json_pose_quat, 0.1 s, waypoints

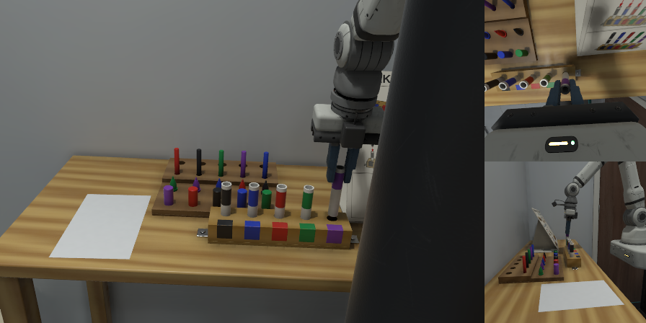R 481 10 129, 11 -1 -99, -6 -100 0, 17. Base. Camera -177 219 463, 90 -6 -43, -4 -100 4
{"arm": {"position": [0.481, 0.010, 0.129], "rotation": [0.001, 0.998, -0.029, 0.057], "gripper": 0.017}, "base": [0.000, 0.000, 0.000]}

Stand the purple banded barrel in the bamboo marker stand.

{"arm": {"position": [0.481, 0.010, 0.123], "rotation": [0.002, 0.998, -0.033, 0.057], "gripper": 0.000}, "base": [0.001, 0.000, 0.000]}
